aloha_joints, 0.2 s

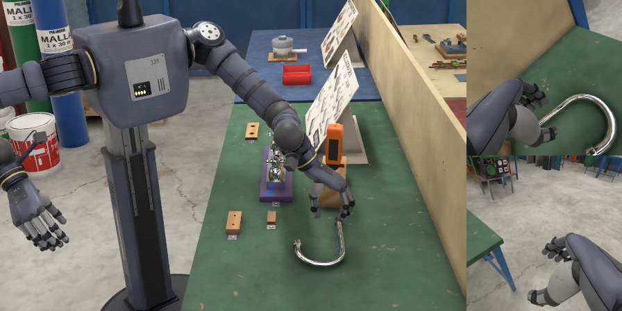R joints 112 106 -121 123 75 -38 49, 435 -393 172, 15 47 -87, 95 -31 0, 68, tips 15 5 124, 21 88 126, 4 88 125, -13 89 122, -27 89 109. L joints 51 18 -45 78 10 -96 75, 662 193 90, 2 -4 -100, -73 -68 1, 41, tips 15 -20 124, 21 -74 125, 4 -77 125, -13 -77 122, -28 -79 109. Torso joints 765. Base. Camera 1539 -635 838, -76 48 -43, 56 83 -6
[0.882, 0.315, -0.778, 1.360, 0.170, -1.672, 1.301, 0.43, 0.015, -0.020, 0.124, 0.021, -0.074, 0.125, 0.004, -0.077, 0.125, -0.013, -0.077, 0.122, -0.028, -0.079, 0.109, 1.949, 1.857, -2.119, 2.149, 1.310, -0.671, 0.860, 0.71, 0.015, 0.005, 0.124, 0.021, 0.088, 0.126, 0.004, 0.088, 0.125, -0.013, 0.089, 0.122, -0.027, 0.089, 0.109, 0.765, 0.000, 0.000, 0.000]

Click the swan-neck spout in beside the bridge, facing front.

[0.945, 0.243, -0.785, 1.149, 0.120, -1.634, 1.334, 0.45, 0.015, -0.018, 0.124, 0.021, -0.076, 0.125, 0.004, -0.076, 0.125, -0.013, -0.077, 0.122, -0.028, -0.079, 0.109, 1.949, 1.858, -2.118, 2.150, 1.311, -0.671, 0.858, 0.72, 0.015, 0.005, 0.124, 0.021, 0.089, 0.126, 0.004, 0.089, 0.125, -0.013, 0.088, 0.122, -0.028, 0.091, 0.108, 0.765, 0.000, 0.000, 0.000]
